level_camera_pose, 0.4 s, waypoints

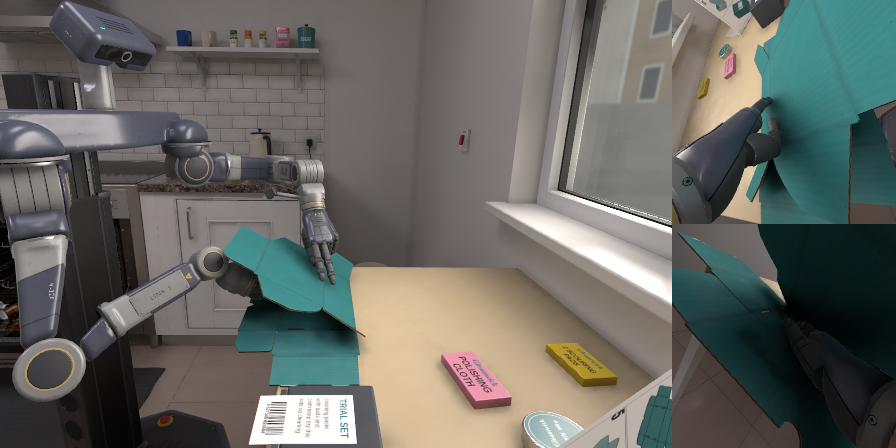R -99 454 839, 30 95 11, 88 -32 34, 30, tips 56 104 74, 27 143 96, 4 154 101, -18 145 97, -40 123 85. L -54 362 934, -6 99 14, -38 -15 91, 50, tips 25 -84 88, 28 -144 96, 5 -154 102, -10 -37 58, -21 -38 54. Base. Camera 1231, 0 26 97, 100 -1 0
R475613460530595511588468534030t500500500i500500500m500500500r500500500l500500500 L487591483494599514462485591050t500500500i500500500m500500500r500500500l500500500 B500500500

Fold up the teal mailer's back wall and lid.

R474618459522597508591476535016t499500501i500501499m501472522r500497504 L486592484494599516463483591035t500501501i499510510m500501500r500501500l501500500
